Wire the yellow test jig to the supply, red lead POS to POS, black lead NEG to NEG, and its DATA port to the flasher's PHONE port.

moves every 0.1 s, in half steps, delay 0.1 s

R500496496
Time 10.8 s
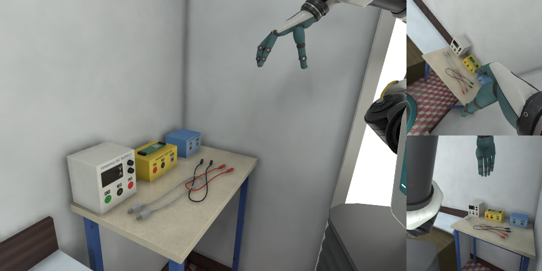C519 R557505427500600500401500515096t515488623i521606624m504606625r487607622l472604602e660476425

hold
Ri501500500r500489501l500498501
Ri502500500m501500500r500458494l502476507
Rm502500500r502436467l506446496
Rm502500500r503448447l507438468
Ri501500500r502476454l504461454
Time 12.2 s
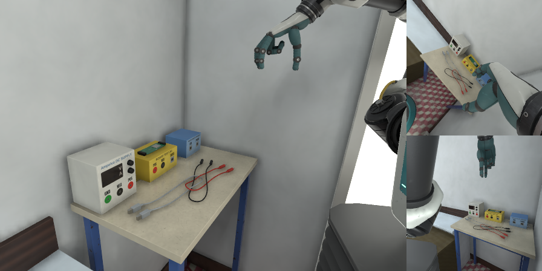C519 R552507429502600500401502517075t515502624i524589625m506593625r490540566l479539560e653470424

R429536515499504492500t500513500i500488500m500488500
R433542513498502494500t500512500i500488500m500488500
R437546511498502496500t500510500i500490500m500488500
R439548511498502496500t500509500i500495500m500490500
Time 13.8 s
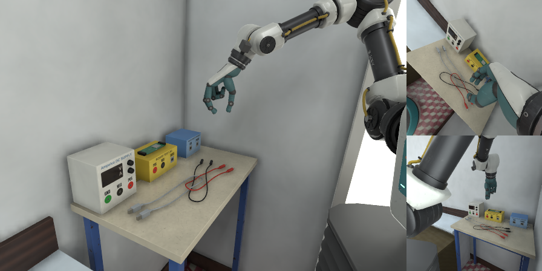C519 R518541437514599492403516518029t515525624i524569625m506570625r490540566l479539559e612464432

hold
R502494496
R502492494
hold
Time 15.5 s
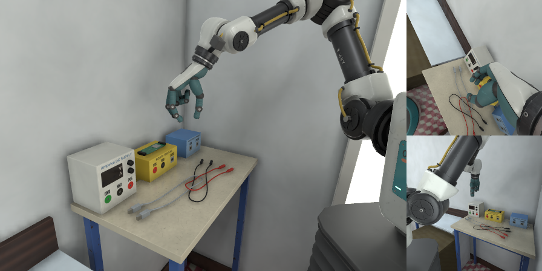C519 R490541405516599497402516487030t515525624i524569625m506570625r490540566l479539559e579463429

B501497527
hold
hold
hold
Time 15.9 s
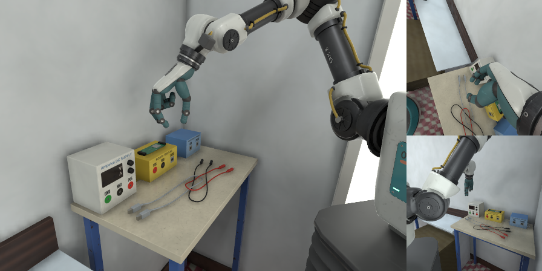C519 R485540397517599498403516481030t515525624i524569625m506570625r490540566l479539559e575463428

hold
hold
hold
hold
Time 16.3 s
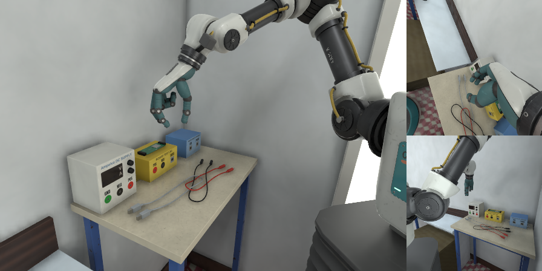C519 R486541398516599498403516481030t515525624i524569625m506570625r490540566l479539559e574463428

hold
R504494498
R504486498e500494504
R504472498e502480502
R504456500500500502500e502462498
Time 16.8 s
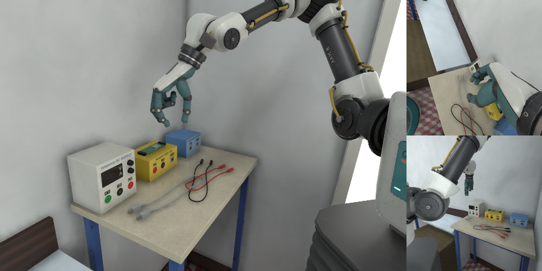C519 R486537398516599498403515481030t515525624i524569625m506570625r490540566l479539559e575461427

R504446498e502450494
R506436500500500502500e505444492
R508430499498500502500e514446497
R510428501498500504500e519452507
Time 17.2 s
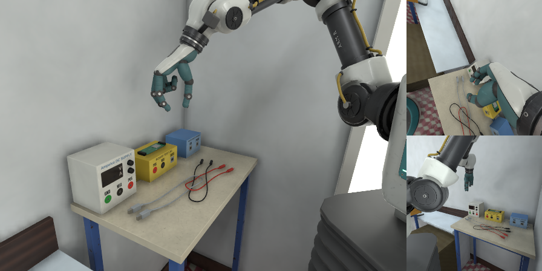C519 R487527398515599497403514481030t515525624i524569625m506570625r490540566l479539559e577451425

R512434501498500504500e519454513
R514430501500500506500e521452510
R512434499e519454511
R512432499500500506500e519454511
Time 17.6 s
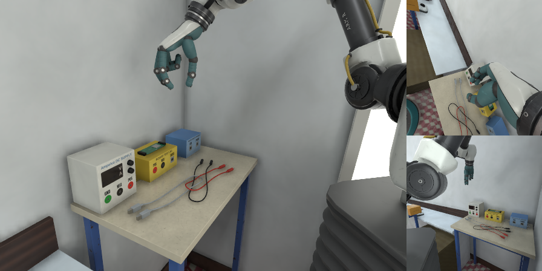C519 R489512399511599497402510481030t515525624i524569625m506570625r490540566l479539559e582440426

R512436499498500504500e517456513
R510434499498500504500e517456513
R510436499e515456511
R510438499500500504500e513454511
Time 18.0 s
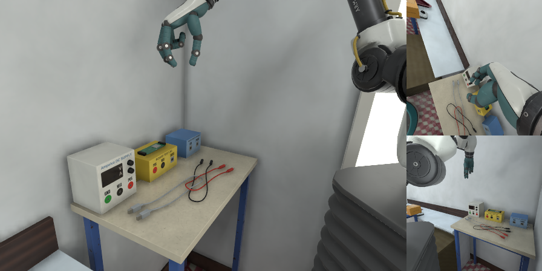C519 R490502399509600496402508481030t515525624i524569625m506570625r490540566l479539559e585431426

R510432499500500504500e515452511
R508434499e513452511
R508438499498500502500e509454513
R506452498e503460520
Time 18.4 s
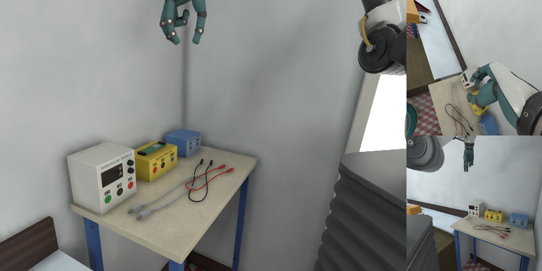C519 R492490399507600496402506481030t515525624i524569625m506570625r490540566l479539559e588421427

R504470498500500502500e501476518
hold
hold
hold
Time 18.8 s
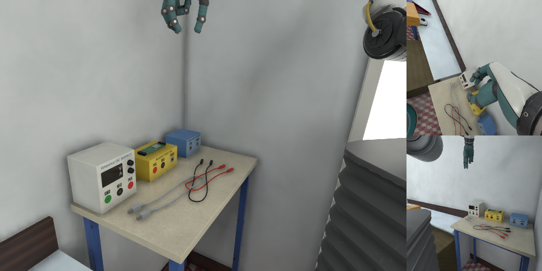C519 R492487400506600496402505481030t515525624i524569625m506570625r490540566l479539559e588417429

R500492498
hold
hold
hold
R500496498
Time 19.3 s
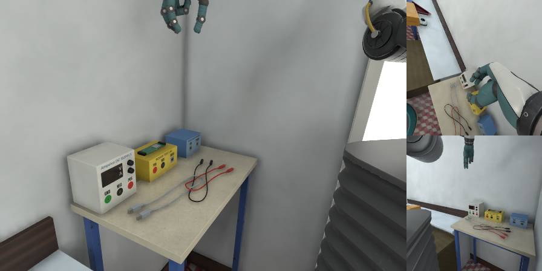C519 R492487400506600496402505481030t515525624i524569625m506570625r490540566l479539559e588417429

R500498500
R498502504500498500500
R496504506
R495506510500496500500
R495508510
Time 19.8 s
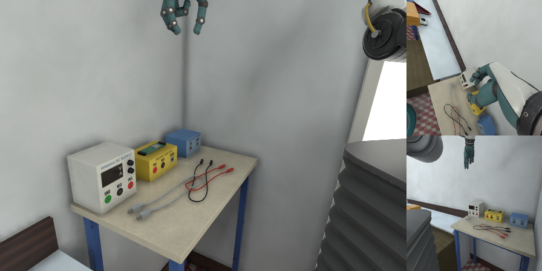C519 R491488401506600496402505480030t515525624i524569625m506570625r490540566l479539559e587420432

R493512513500496502500
R493514515498496502500
R491518517498496502500
R489520519500496502500
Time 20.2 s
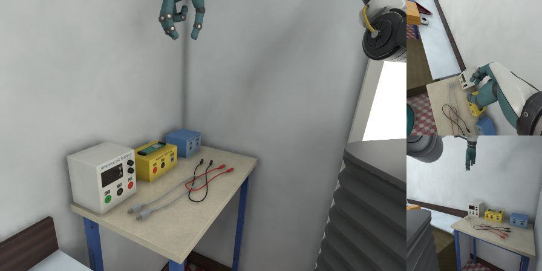C519 R490491404506600495403504477030t515525624i524569625m506570625r490540566l479539559e586426439

R487524519500496504500
R487526519500496504500
R487528519498496504500
R485530519498496506500
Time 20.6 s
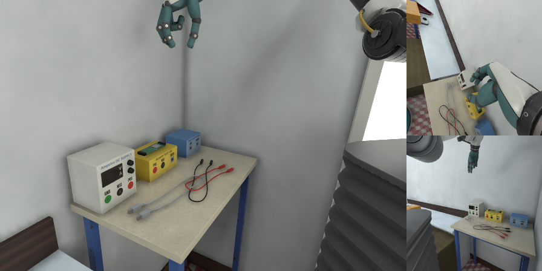C519 R487496408504600495403502474030t515525624i524569625m506570625r490540566l479539559e583436448

R483534519498496506500
R481538517499498508500
R481542515499498508500
R481542511499500510500
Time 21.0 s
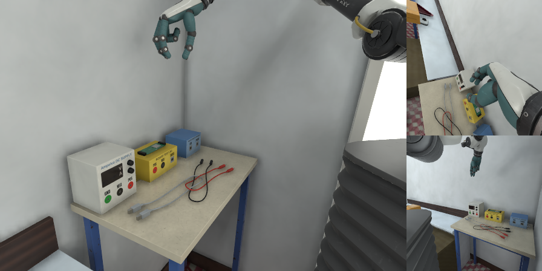C519 R484503413499600493404497472030t515525624i524569625m506570625r490540566l479539559e581451458

R479544512499500510500
R479544510497502510500
R479548508497502510500
R480548503497504512500
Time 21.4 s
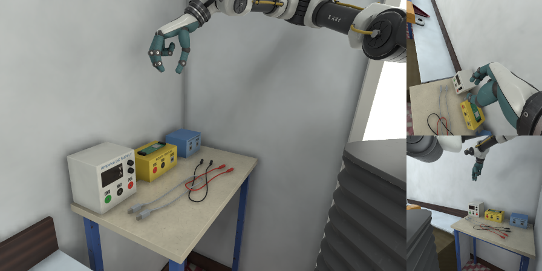C519 R480513415493599491404491473030t515525624i524569625m506570625r490540566l479539559e578471464

R480548499497506512500
R480548496495508512500
R482546495495508512500e492618497
R483546491495510512500e495632486
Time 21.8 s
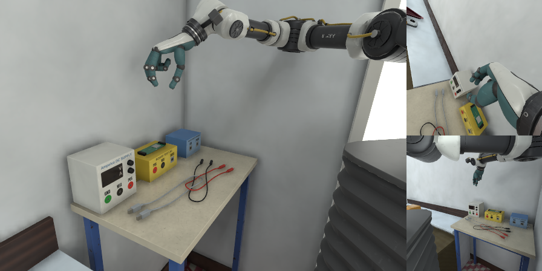C519 R475524416483598489404481478030t515525624i524569625m506570625r490540566l479539559e577492465

R483546489495512512500e498628476
R485544487495514512500
R487544485495514512500
R489542485495516510500
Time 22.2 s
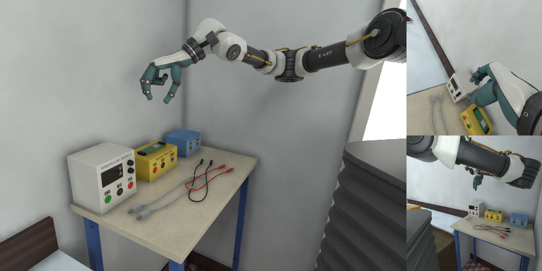C519 R472533414474596487405473487030t515525624i524569625m506570625r490540566l479539559e576516459

R491544487493518509500
R493546490492520507500
R496550494494522504500
R498554496494524500500
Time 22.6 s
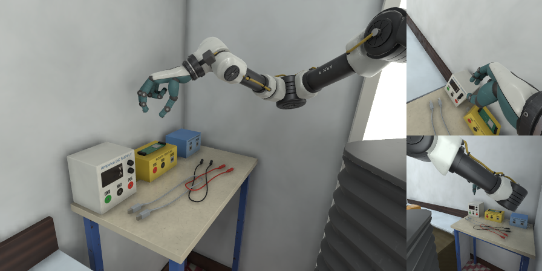C519 R470541412469594486405468499030t515525624i524569625m506570625r490540566l479539559e577535449

R500556494494526498500
R502560496494526494500
R506564496493524492500
R508566493495524490500
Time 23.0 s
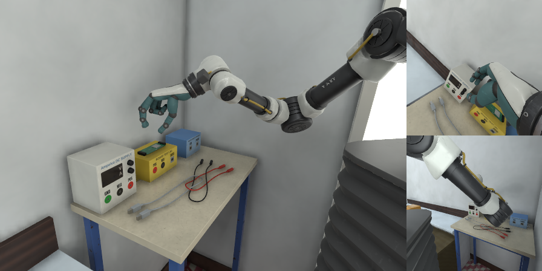C519 R470552412468594487406470516030t515525624i524569625m506570625r490540566l479539559e579549436

R511566491495524488500
R513564489495522488500
R515560487495520488500
R517558485497518486500
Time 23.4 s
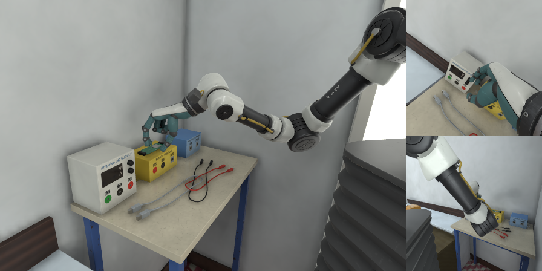C519 R472566411473596488408478531030t515525624i524569625m506570625r490540566l479539559e580558424

R517552481497516486500
R517546481499514488500
R517538481499512490500
R517534483499510490500
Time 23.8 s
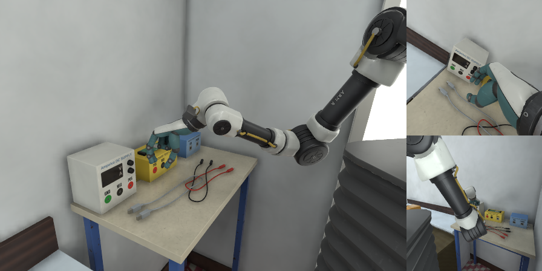C519 R475576408480597488410487542030t515525624i524569625m506570625r490540566l479539559e581563413

R515528483497510492500
R513522485498508494500
R509516487500506496500
R507510491500502496500
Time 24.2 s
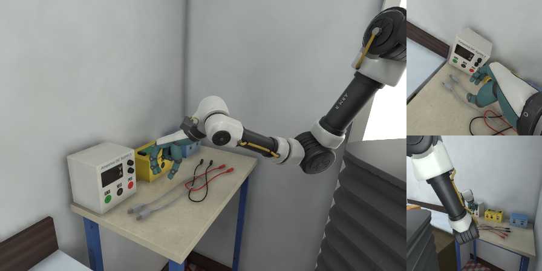C519 R478582405484598488412492547030t515525624i524569625m506570625r490540566l479539559e582565408

R506504494500502498500
hold
hold
hold
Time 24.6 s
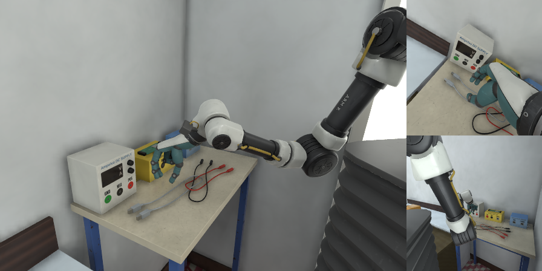C519 R478583404485598488413493548030t515525624i524569625m506570625r490540566l479539559e583565407

R489504493500502500500t500505500i500495500m500496500
R475514488500506500500
R456524481500512500500m500496500
R446532478500516500500t501504499i499498499
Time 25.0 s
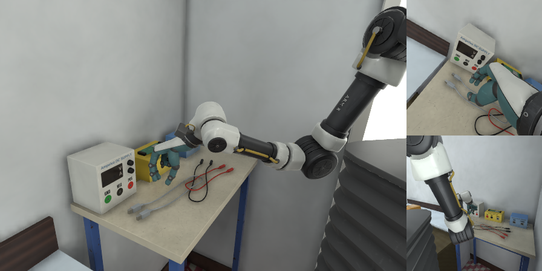C519 R474586402485598488415493552021t515529624i524564626m506566625r490540566l479539559e579565402

R440536474500516500500t501511497i499494498m500495498r500500498l500500498
R440538474500516500500t500502500i500498500m500499500r500499500l500499500
R442538478502516502500t501506499i500496500m500497499r500500498l500500498
R450540482502514502500t500494502i500504501m500502501r500500501l500500501
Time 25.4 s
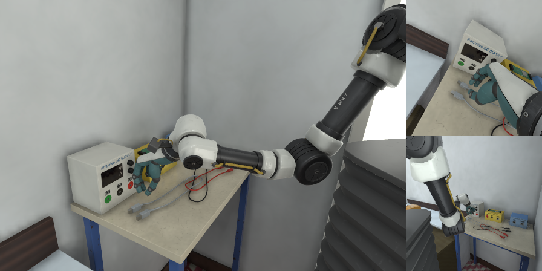C519 R462594398484598490421494561013t515535623i524561625m506563624r490540565l479539559e569562391

R465542489500510502500t500495501
R478542496
R492538499500502500500r500500501
R498528498
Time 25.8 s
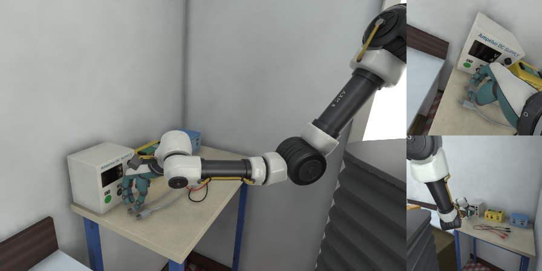C519 R456603397484598491423493564020t515530624i523564625m506564625r490540566l479539559e564560387

R502514500
R502504500
hold
hold
hold
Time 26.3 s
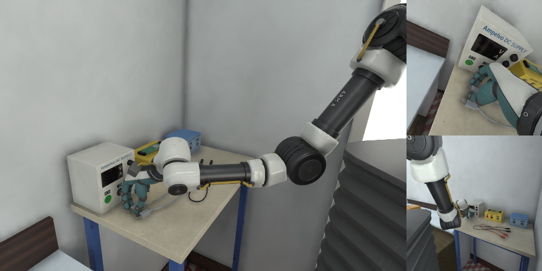C519 R456605397484598491423493564020t515530624i523564625m506564625r490540566l479539559e564560387

hold
hold
R502496500
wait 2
R506496504t500504500i500495500m500496500
R511496507
R513496511t500504500m500496500
R511494509t499504500i500495500m500496500
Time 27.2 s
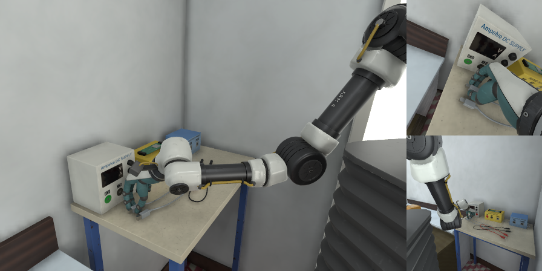C519 R457605398484598491424493564012t515533624i523560625m506561625r490540566l479539559e565561389

R508494505i500495500m500496500
Rt500499500i500499500m500496500
R502496500t501508497i500497498m500498498r500500499
Rt502517494i499494497m500495497r500500497l500500497
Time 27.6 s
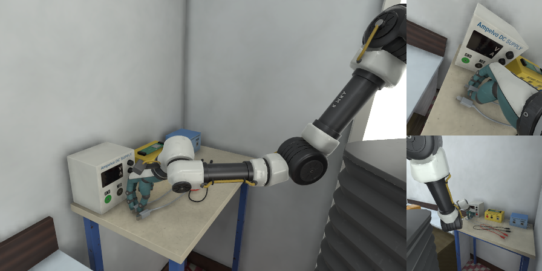C519 R458605399484598491423493564010t515533624i524558625m506558625r490540566l479539559e566561389

Rt503524491i498490496m500492496l501500497
Rt502522492m500491496r500500497
Ri498489496m499490496r500500497l501501498
Rt502520492l501501498
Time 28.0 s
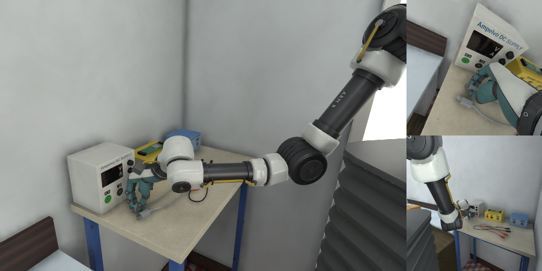C519 R458605399484598491423493564008t515536624i523558625m507559625r490540562l479539556e566561389

Rr500500497l500500498
R504488498r500500497l500500498
R506476494
R513466485500496500500r500501497l500501498
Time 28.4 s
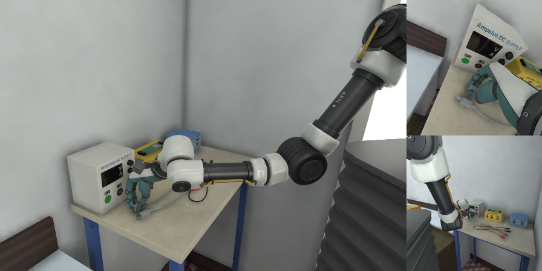C519 R458603399484598491423493564008t515536624i524558625m506559625r490540559l479540554e566561389

R524462472500494500500
R537468459500490500500
R544480449500486500500t502516494i498490497m500492496r499501499l500501498
R548494444500484500500t501513496i498492498m500494497
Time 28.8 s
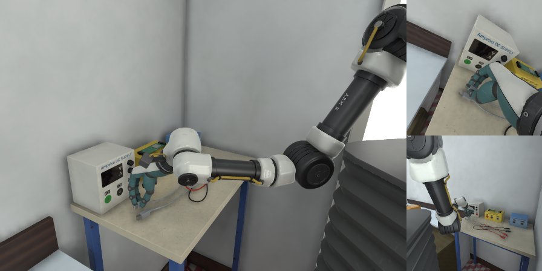C519 R465598391484598490419493558007t515536624i524558625m506559625r490541557l478541551e572564387

R548500442500484500500i498492497r500501499
R542510451500488500500r500502499
R531524464500490500500
R520532476
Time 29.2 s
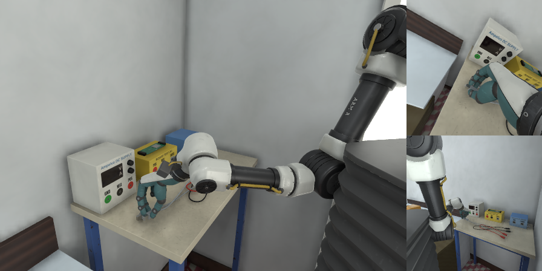C519 R472600383485598489415493552008t515535624i523558625m506558625r490543556l478542551e580567381

R509528487
R506518494
R502506498
Rt502515494i499491497m500494497
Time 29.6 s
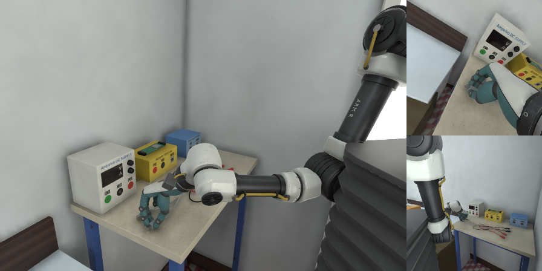C519 R473604381485598488414493551008t515536624i524558625m506558624r490543556l478542551e581567380

Rt502517494i498490497m500493497
Rt502519492i498489496m500491496
Rt502515495i498491497m500493497
Rt500505499i500497499m500498499
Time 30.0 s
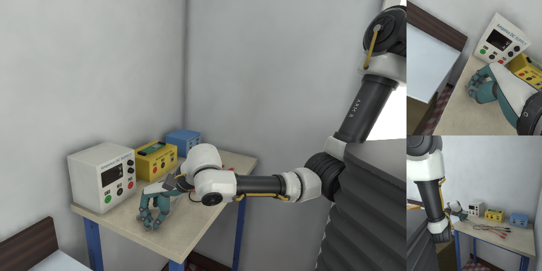C519 R473605381485598488414493551007t515536624i524559626m506559624r490543556l478542551e581567380

Rt500499500i500501500m500501500
Rt500497500i500503500m500503500
Rt500495500i500505500m500505500
Rt500490500i500509499m500509500r500498504l500499503
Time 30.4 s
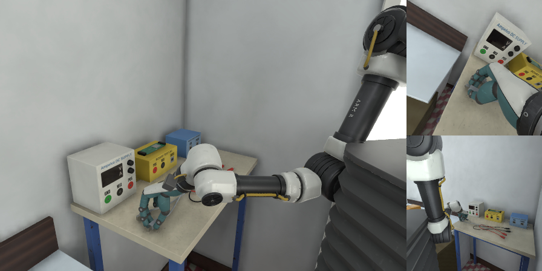C519 R473605381485598488414493551014t515533624i524562626m506562624r490543556l478542551e581567380

Ri500507500m500507501r500499503
Rt500495500m500504501r500498507l501498506
R502492500r500500504l500499503
R502480500r500500504
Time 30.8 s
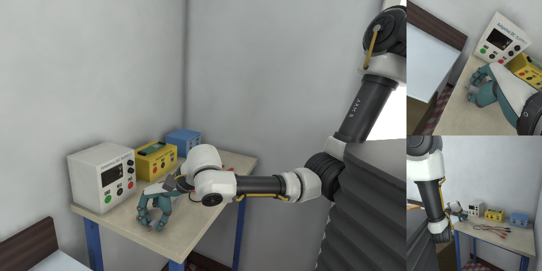C519 R473605381485598488414493551028t515525624i524569626m506568625r490541562l478540556e581567380

R502464502r500500502l500500502
R503448514498506500500r500500502
R508438531496514498500r500500502
R514440551494524496500r500500502l501500502
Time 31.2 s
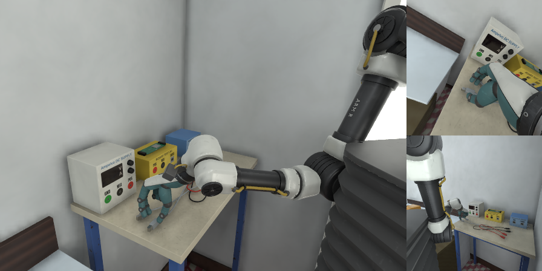C519 R474597384485598488416494554028t515525624i524569626m506568625r490541564l478539558e581567382

R517446565492530495500r500499501
R516460559492528495500r500499501
R513470543494522496500
R507484519
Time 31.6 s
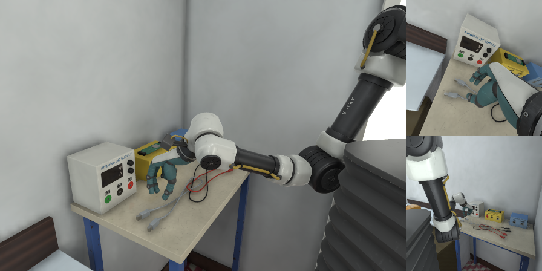C519 R477589395485598485427500569028t515525624i524569626m506568625r490540566l479539559e579566390

hold
R502496500
hold
hold
Rt500499500i500502500m500499500
